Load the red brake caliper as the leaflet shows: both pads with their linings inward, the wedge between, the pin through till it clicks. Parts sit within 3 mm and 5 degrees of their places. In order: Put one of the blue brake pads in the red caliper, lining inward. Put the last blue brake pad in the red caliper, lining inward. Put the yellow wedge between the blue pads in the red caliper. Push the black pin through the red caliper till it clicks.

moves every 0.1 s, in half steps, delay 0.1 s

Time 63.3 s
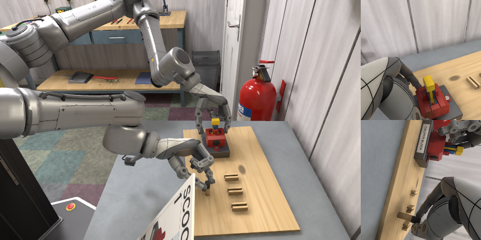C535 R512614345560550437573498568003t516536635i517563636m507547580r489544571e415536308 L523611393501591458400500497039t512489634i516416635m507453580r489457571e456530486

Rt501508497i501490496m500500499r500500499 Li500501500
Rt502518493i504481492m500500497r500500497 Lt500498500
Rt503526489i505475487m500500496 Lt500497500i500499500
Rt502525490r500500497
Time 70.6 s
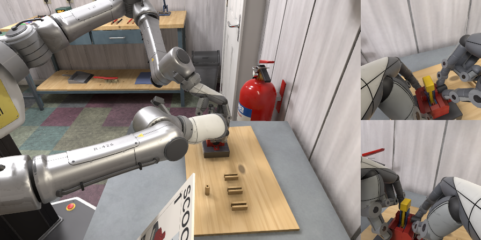C535 R523606381528581551595467499000t517539634i518561636m507549568r488546560e415565304 L523611394501591458400500497030t513482634i515420635m507452568r489453560e456530486

R494500521 Lt499473494
R494500523 Lt499473494
R494500525 Lt499473494
R492500525t503524491 Lt499473494
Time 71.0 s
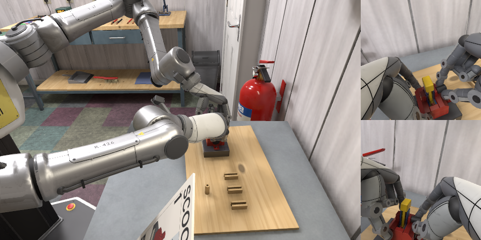C535 R523606382528581551595468499000t517539634i518561636m507549568r488546560e415565305 L523611394501591458400500497030t513482634i515420635m507452568r489453560e456530486

R492500525t503524491 Lt499473494
R492500523502500498500t503524491 Lt499473494
R492500523t503524491 Lt499473494
Rt503524490 Lt498473494
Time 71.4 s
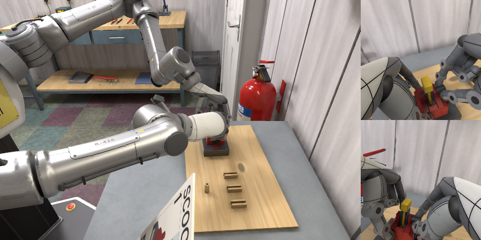C535 R523606383529581551594467499000t517539634i518561636m507549568r488546560e416564306 L523611394501591458400500497030t513482634i515420635m507452568r489453560e456530486

Rt503524490 Lt498473494
Rt503524490 Lt498473494
Rt503524491 Lt498473494
R494500521502500504500t503524491 Lt498473494i505526494
R496500520501500510500t503524491 Lt498473494
R498500520501500516500t503524490 Lt498473493
